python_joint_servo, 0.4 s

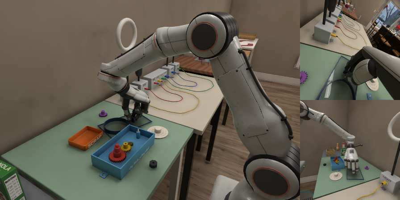R joints 10 30 92 -64 81 100, 623 -239 30, 9 -4 -100, -38 -92 0, 10, tips 21 47 177, 34 78 178, 9 78 179, -14 58 94, -30 55 85. Torso joints 394. Camera 167 475 527, 41 -80 -43, -88 -47 4
arm.servo_j([0.171, 0.521, 1.603, -1.109, 1.412, 1.749])
arm.gripper.move(0.010)
arm.move_thumb(0.021, 0.047, 0.177)
arm.move_index(0.034, 0.078, 0.178)
arm.move_middle(0.009, 0.078, 0.179)
arm.move_ring(-0.014, 0.058, 0.094)
arm.move_little(-0.030, 0.055, 0.085)
torso.move(0.394)

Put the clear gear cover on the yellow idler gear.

arm.gripper.move(0.000)
arm.move_thumb(0.025, 0.082, 0.164)
arm.move_index(0.030, 0.062, 0.172)
arm.move_middle(0.008, 0.066, 0.171)
arm.move_ring(-0.014, 0.058, 0.088)
arm.move_little(-0.029, 0.057, 0.080)
